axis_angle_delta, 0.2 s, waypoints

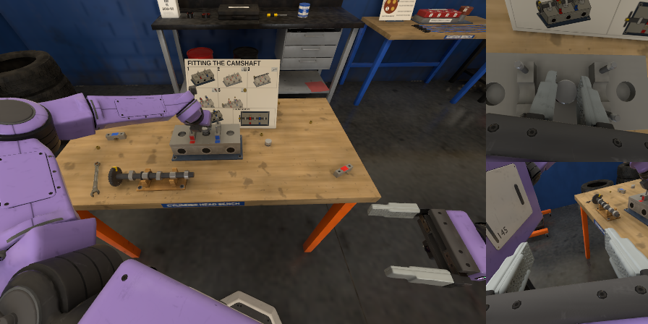R 319 -159 279, -23 96 -17, 97 23 1, 94. L 634 393 123, 57 13 -81, 23 -97 0, 29. Base. Head 22 50. Camera 122 28 618, 60 24 -76, 37 -93 0

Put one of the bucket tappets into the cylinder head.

right position: 0.0 0.0 0.0
left position: -0.1 0.0 -0.4; gripper: 0.0
